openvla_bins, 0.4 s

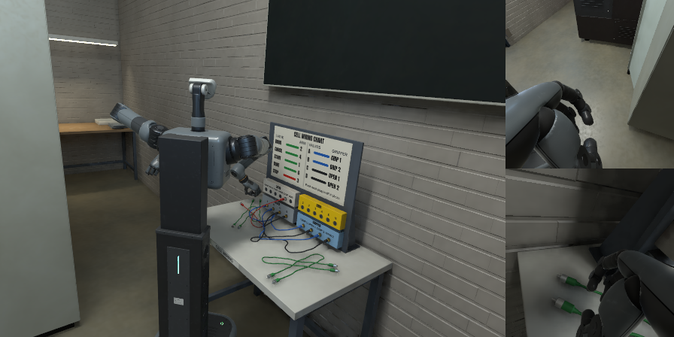R -2 181 2101, -5 83 56, 98 15 -13, 13, tips 17 25 107, 26 67 109, 6 43 75, -13 41 67. L -610 29 1897, -44 72 54, 25 -47 84, 8, tips 17 -29 107, 25 -64 108, 6 -43 74, -13 -40 67. Base. Camera 807, 6 -96 -27

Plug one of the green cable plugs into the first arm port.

129 135 137 126 131 123 36 128 128 128 128 128 128 128 128 128 128 128 128 128 128 128 128 128 128 22 128 128 128 128 128 128 128 128 128 128 128 128 128 128 128
